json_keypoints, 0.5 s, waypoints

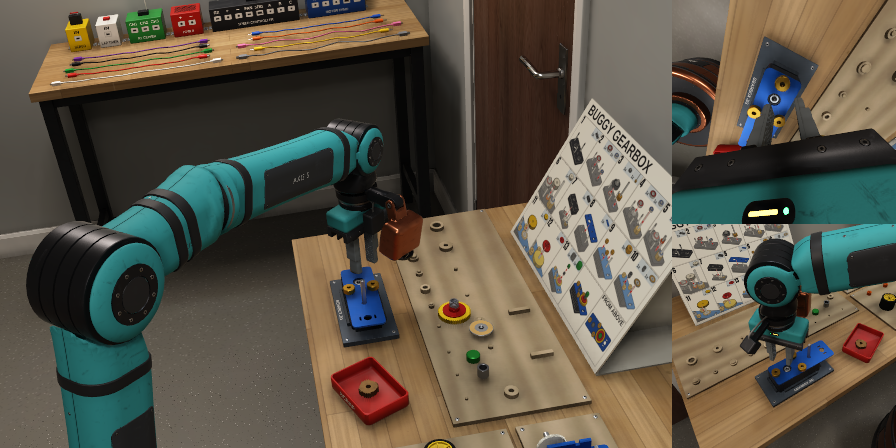R 700 -112 86, 0 0 -100, 92 -39 0, 30. Camera -427 -597 928, 77 36 -53, 37 -93 -10
{"arm": {"points": [699.9, -112.2, 206.1, 677.2, -102.7, 86.0, 723.4, -122.1, 86.2]}}

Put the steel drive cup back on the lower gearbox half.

{"arm": {"points": [636.8, -212.2, 204.6, 616.6, -226.9, 84.6, 657.6, -198.2, 84.6]}}
